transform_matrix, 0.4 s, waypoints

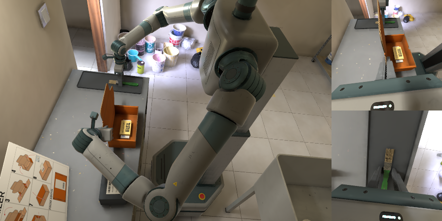R 524 -322 18, -1 -1 -100, -5 -100 1, 38. L 540 132 148, -7 -70 -71, -99 0 10, 2. Base. Camera 363 722 1012, -10 -64 -76, -99 1 12
right matrix: 0.999 -0.053 -0.005 0.524 -0.053 -0.999 -0.006 -0.322 -0.005 0.007 -1.000 0.018; gripper: 0.038
left matrix: 0.073 -0.995 -0.074 0.540 -0.709 0.000 -0.705 0.132 0.701 0.105 -0.705 0.148; gripper: 0.002
base: 0.000 0.000 0.000

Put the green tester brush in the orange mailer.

right matrix: 0.999 -0.052 -0.004 0.524 -0.052 -0.999 -0.006 -0.322 -0.004 0.006 -1.000 0.017; gripper: 0.012
left matrix: 0.073 -0.994 -0.075 0.540 -0.709 0.001 -0.705 0.132 0.701 0.105 -0.705 0.147; gripper: 0.000
